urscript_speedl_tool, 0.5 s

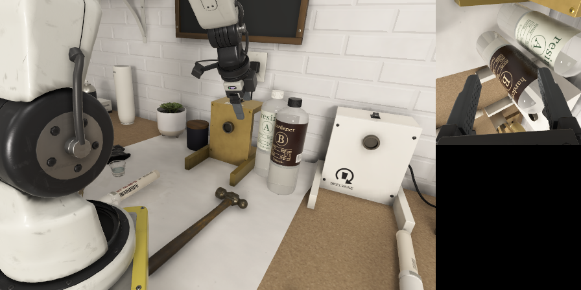R 69 153 602, 30 85 43, 27 -50 82, 56. Camera 405, 2 40 92, 100 -4 0

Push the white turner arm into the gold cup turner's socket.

speedl(in_tool([0.231, -0.172, 0.017, 0.83, 0.02, 1.35]), a=5)
rq_move(45)
